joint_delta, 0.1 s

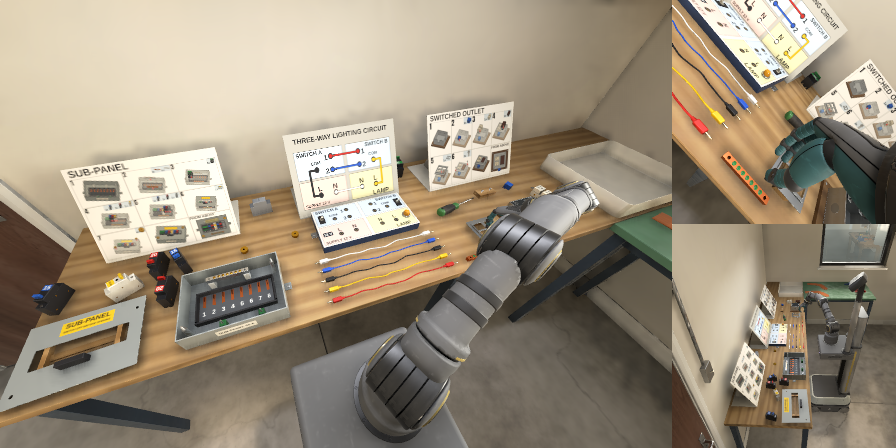R joints 67 49 -7 59 38 69 -88, 317 -476 121, -11 0 -99, 99 7 -10, 20, tips 13 23 105, 18 56 105, 4 56 105. Torso joints 560. Base. Camera 14 132 682, 64 -22 -74, -32 -95 0

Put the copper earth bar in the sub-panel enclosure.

R509548512517512445457501t500500500i500500500m500500500 B500500500
